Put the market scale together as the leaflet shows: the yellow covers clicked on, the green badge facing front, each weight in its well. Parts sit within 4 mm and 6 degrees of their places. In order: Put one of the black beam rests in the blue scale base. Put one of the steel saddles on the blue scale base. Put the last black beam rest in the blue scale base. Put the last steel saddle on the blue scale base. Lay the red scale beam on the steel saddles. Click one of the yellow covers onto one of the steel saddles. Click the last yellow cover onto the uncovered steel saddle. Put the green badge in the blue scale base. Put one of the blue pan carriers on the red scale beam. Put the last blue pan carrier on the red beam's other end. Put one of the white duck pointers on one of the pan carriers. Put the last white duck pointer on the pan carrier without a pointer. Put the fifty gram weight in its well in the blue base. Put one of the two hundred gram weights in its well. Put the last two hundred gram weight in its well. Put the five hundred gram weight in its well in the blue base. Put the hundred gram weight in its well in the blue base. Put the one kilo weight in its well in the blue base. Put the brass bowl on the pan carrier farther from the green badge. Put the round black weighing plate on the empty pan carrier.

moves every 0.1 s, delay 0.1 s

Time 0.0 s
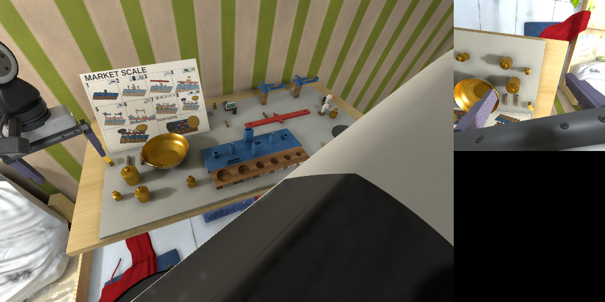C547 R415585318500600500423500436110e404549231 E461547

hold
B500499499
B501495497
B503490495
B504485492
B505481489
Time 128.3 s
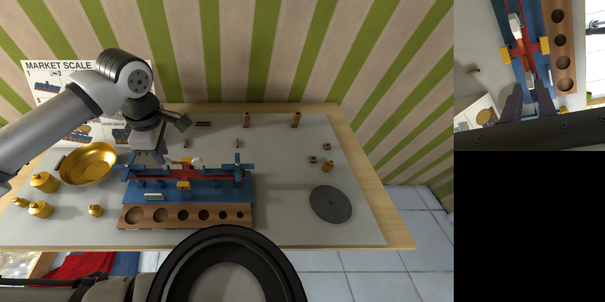C552 R460599327500600501500501400033e413552250 E500552

R513500533
R517505541
R519507548
R522508555500499500500
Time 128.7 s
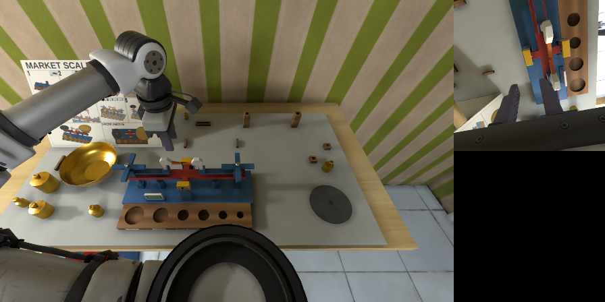C552 R466599340500600500499500400033e415550268 E500552

R524509559500497500500
R525509561500491500500
R523509562501484500500
R520509563501477500500
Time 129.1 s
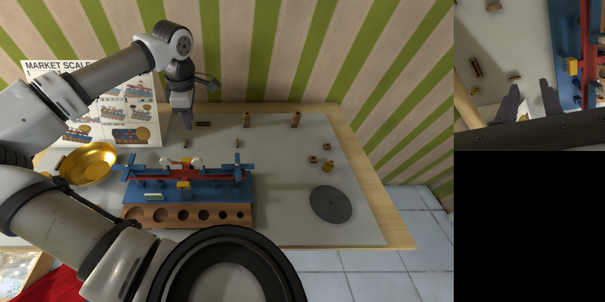C552 R475603363500600499508499400033e425550293 E500552

R517510564501472500500
R511510563501468500500
R502510559501467500500
R489509550501469500500
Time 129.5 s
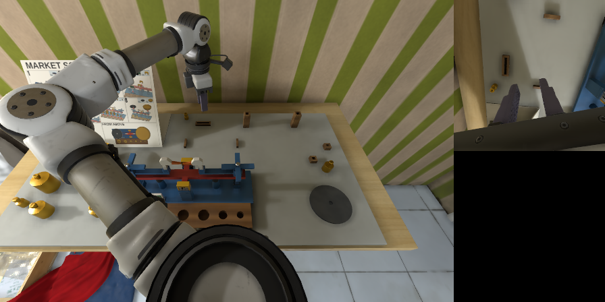C552 R481607388500600499545499411033e438551312 E500552

R477508541501472500500
R464509530501473500500
R456511520501474500500
R458518513501477500500
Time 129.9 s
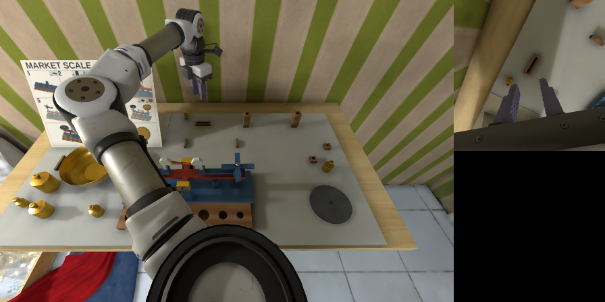C552 R471611403500600499576499435033e443555318 E500552

R467523509501481500500
R478530507501485500500
R484534504501488501500
R491534502500491500500
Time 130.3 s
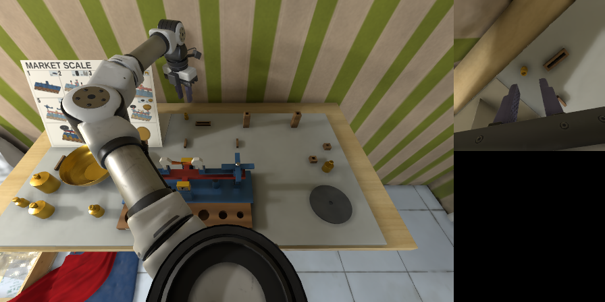C552 R459621407500600499590499456033e442561318 E500552

R495530501500494500500
R499519501
hold
hold
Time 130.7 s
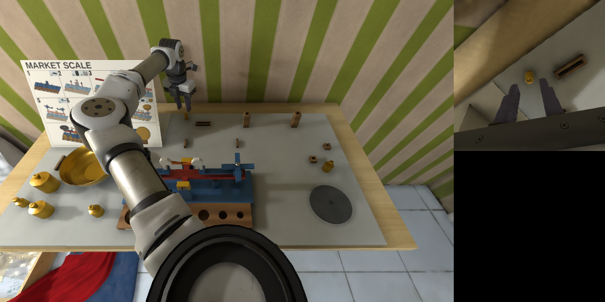C552 R457631407500600499593500462033e442565318 E500552

hold
R500509500
R500517500
R500523500
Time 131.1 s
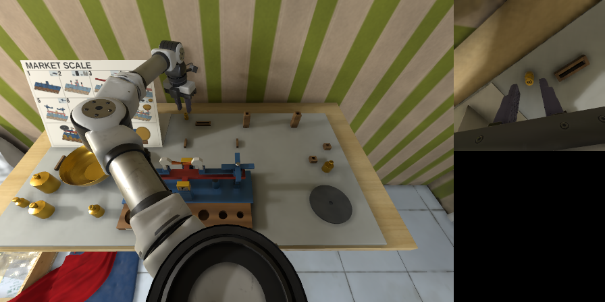C552 R457634407500600500593500462033e441567319 E500552

R500520500
R500512500
hold
R500500500
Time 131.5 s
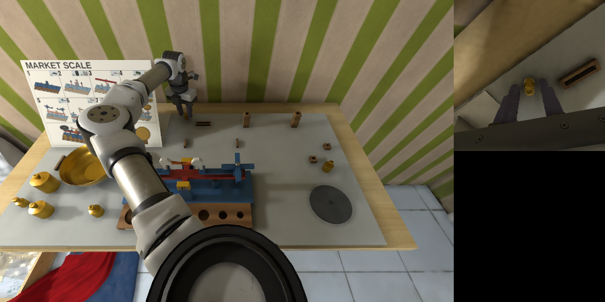C552 R457640407500600500593500462033e442569319 E500552

R500500500500500500467
hold
hold
hold
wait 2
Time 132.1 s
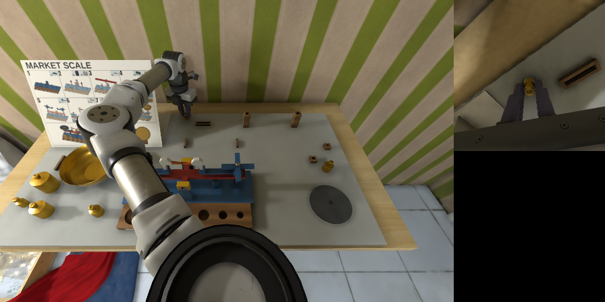C552 R457640407500600500593500462014e442569319 E500552

hold
hold
R501491499
R504482498
R515476495
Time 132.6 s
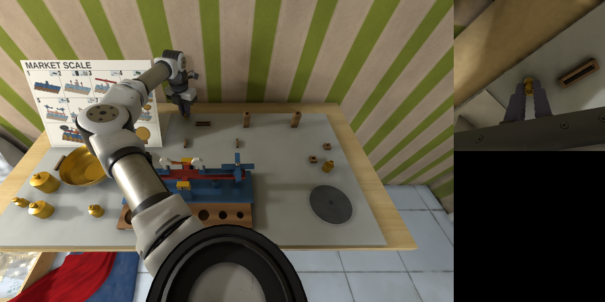C552 R458636407500600500593500462013e441567318 E500552

R529478491
R543483486
R552490483
R554495482
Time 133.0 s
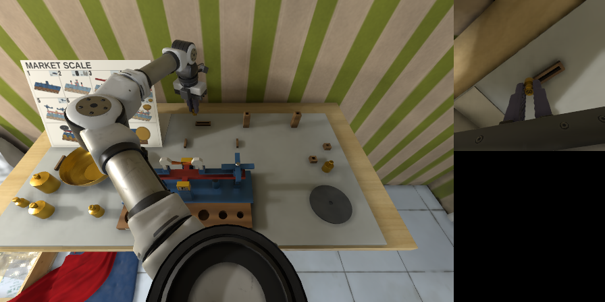C552 R473629402500600500593500462013e441562317 E500552

R550497484
R540499487
R530499490
R516500494
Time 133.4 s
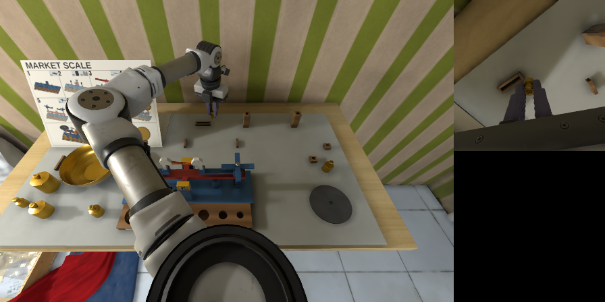C552 R490629396500600500593500462013e443560319 E500552

R506500498
hold
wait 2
B497502500
B487508500
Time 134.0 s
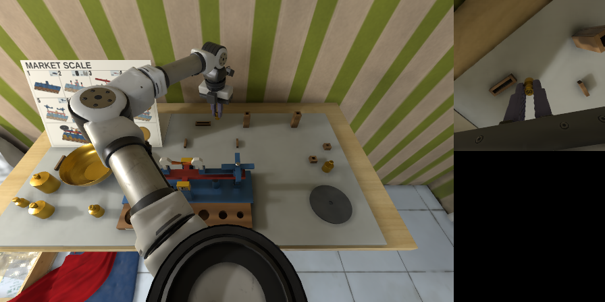C552 R491629396500600500593500462013e444560319 E500552

B473517500
B460525499
B451530499
B449531499
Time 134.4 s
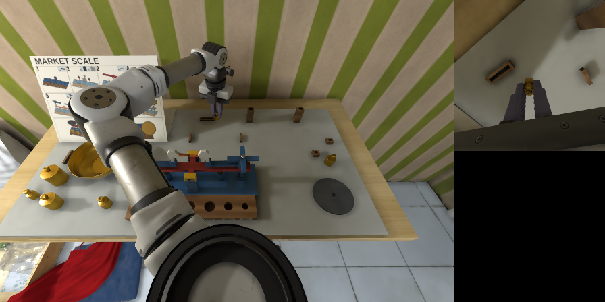C552 R491629396500600500593500462013e444560319 E500552

B452529500
B460524500
B472517500
B487508499
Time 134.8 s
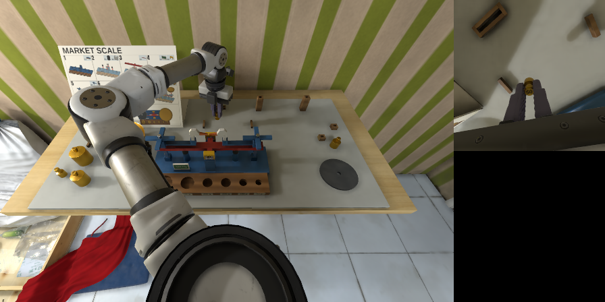C552 R492628396500600500593500462013e444560320 E500552

hold
hold
hold
hold
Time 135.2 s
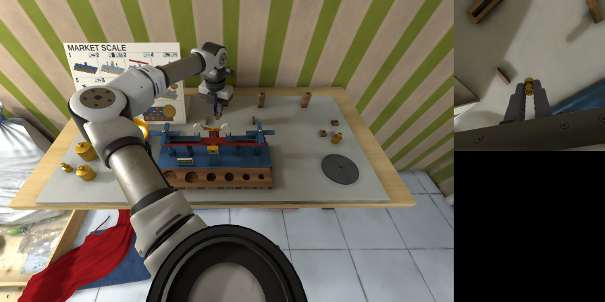C552 R491629396500600499593500462013e444560319 E500552

hold
hold
R501488499
R502475497
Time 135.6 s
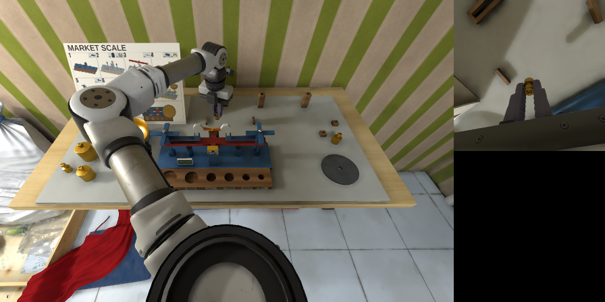C552 R491629396500600500593500462013e444559319 E500552

R505460492
R508452485
R515450475
R520454465
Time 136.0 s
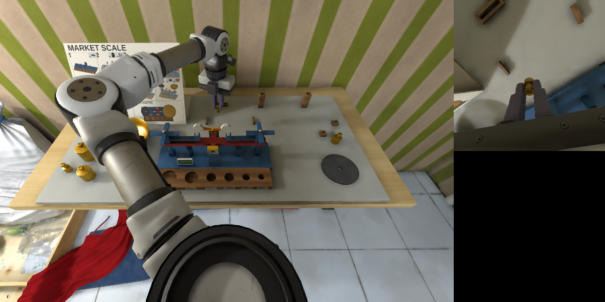C552 R494612392500600500593500462013e443549315 E500552

R526461457e493479484
R529468452e491491487
R531476448e492494489
R532482446e495490489
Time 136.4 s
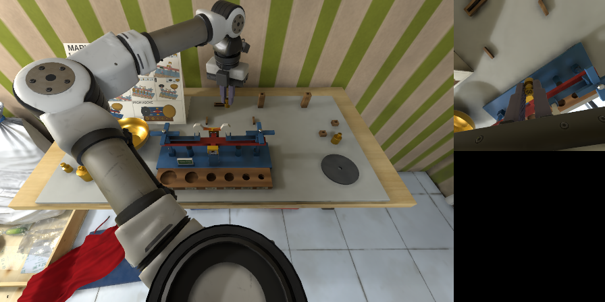C552 R504597375500600501593500462013e440543309 E500552

R533488445e496499495
R532495446e497506500
R530505450e499505502
R527513455e502500502
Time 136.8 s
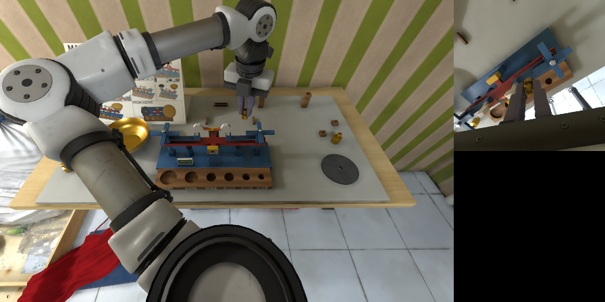C552 R518593351500600500593500462013e438543308 E500552

R524523461e503503505
R521532466e504507507
R516543473e503512509
R512551479e505518512
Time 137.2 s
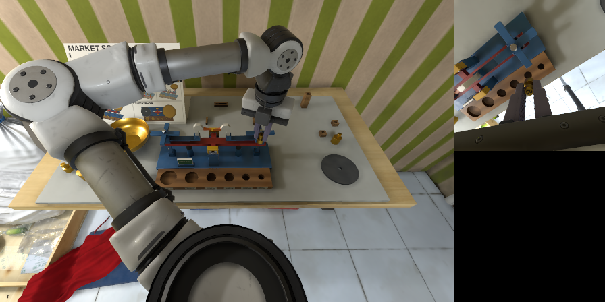C552 R526603338500600500593500462013e440545310 E500552

R509555486500499500500
R506555491
R503546496
R501534498
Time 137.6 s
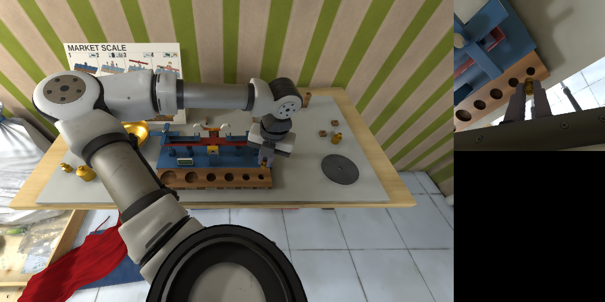C552 R529625332500600500593500463013e441553315 E500552

R500518500
hold
hold
hold
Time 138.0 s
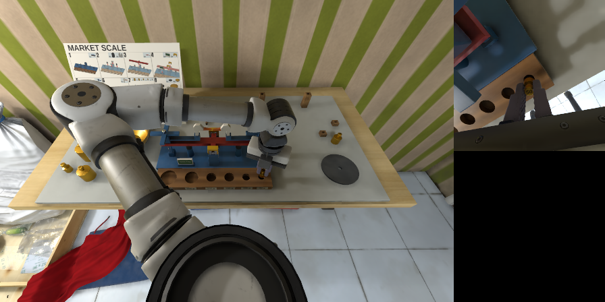C552 R529632332500600500593500463013e442555316 E500552

hold
hold
hold
R501499501
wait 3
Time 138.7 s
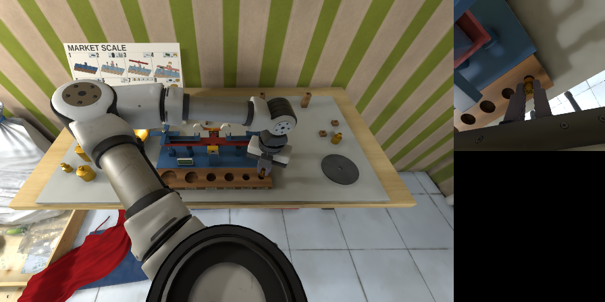C552 R530631332500600500593500463013e442555316 E500552

R499504499
R499507499
R499507499
R500505500
R500504500
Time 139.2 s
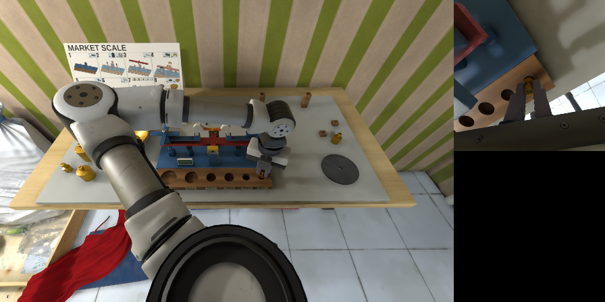C552 R529634332500600500593500463013e442556317 E500552

R500504500
R500507500
R500509500
R500507500
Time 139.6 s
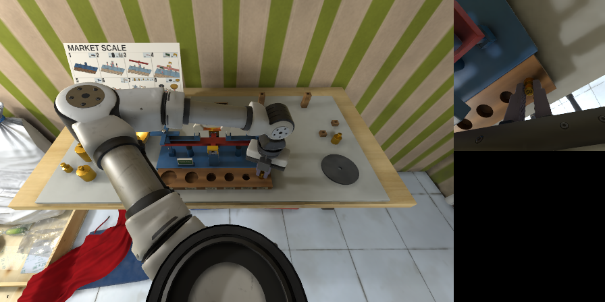C552 R529636332500600500593500463013e442558317 E500552

R500503500
hold
hold
R500501500499500500514
hold
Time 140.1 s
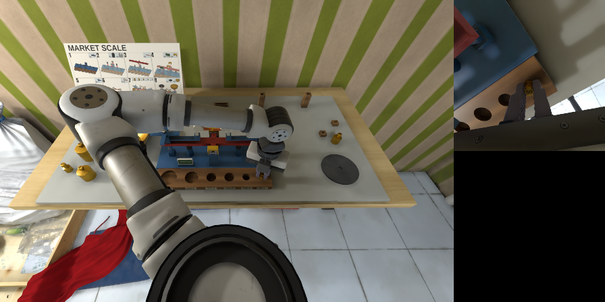C552 R529637332500600500593500463013e442558317 E500552

hold
hold
hold
hold
